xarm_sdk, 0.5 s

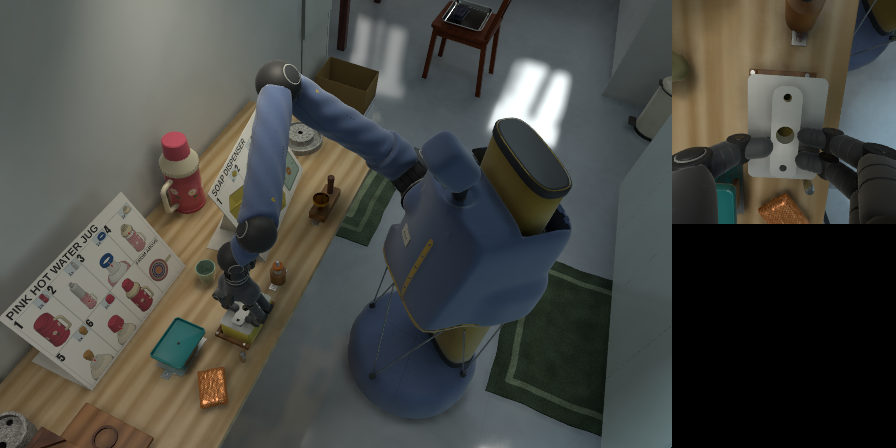R 694 97 66, -1 0 -100, -77 64 1, 26, tips 0 -24 157, 15 24 159, -15 24 159. Camera 718 789 1296, -23 -59 -78, -96 28 6
arm.set_servo_cartesian([693.6, 96.9, 66.3, 179.7, 0.0, -129.5])
arm.set_gripper_position(144)
arm.move_thumb(0.0, -24.1, 156.9)
arm.move_index(15.2, 24.2, 159.0)
arm.move_middle(-15.2, 24.2, 159.0)

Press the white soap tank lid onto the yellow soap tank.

arm.set_servo_cartesian([693.1, 96.9, 55.0, 179.6, -0.1, -129.5])
arm.set_gripper_position(63)
arm.move_thumb(0.0, -10.3, 149.3)
arm.move_index(15.2, 12.6, 154.0)
arm.move_middle(-15.2, 12.7, 153.9)
